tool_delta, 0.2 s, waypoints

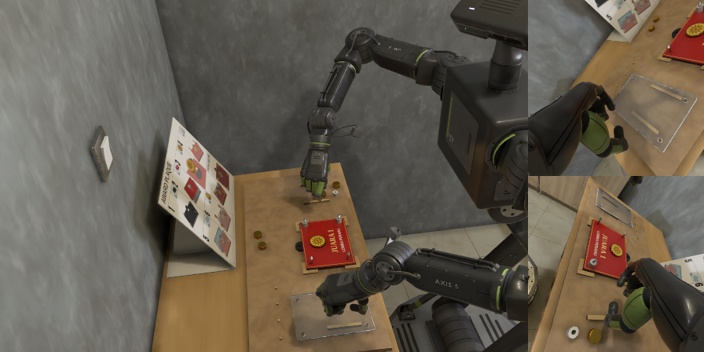R 65 922 1126, -2 100 -1, -30 -1 -95, 16, tips 17 25 106, 17 69 108, 7 44 74, -10 40 66, -21 39 60. L 71 885 681, 0 100 1, 93 0 -37, 17, tips 17 -24 107, 17 -69 107, 6 -44 74, -10 -40 66, -22 -39 59. Base. Camera 992, -7 59 80, 99 11 0

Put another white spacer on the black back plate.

R509474504501501471501t500500500m500500500r500500500l500500500 L501500500500500500501t500500500i500500500m500500500r500500500l500500500 B500500500
